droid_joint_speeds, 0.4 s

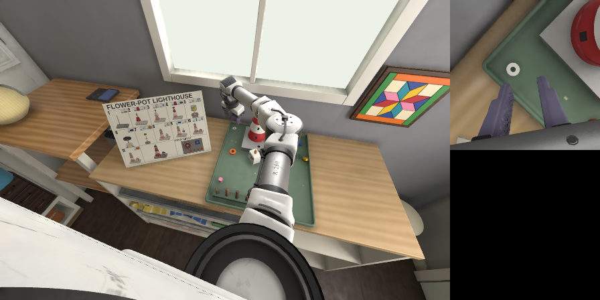R joints 9 87 -98 56 -101 79 77, 911 193 95, 20 -12 -97, -46 -89 2, 29. Torso joints 670. Base. Camera 242 25 696, 60 20 -78, 32 -95 0

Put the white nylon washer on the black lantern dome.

[-0.32, -0.13, -0.01, -0.64, -0.03, -0.13, 0.01, 0.73, 0.000, 0.000, 0.000, 0.000]
